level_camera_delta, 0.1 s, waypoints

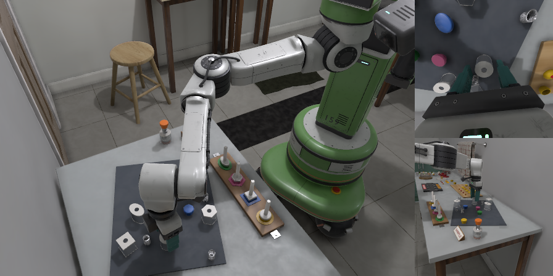R -98 755 411, 0 100 0, 53 0 -85, 56. Base. Camera 802, 0 70 71, 100 -1 0

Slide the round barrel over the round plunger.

R499511500500500500479 B500500500
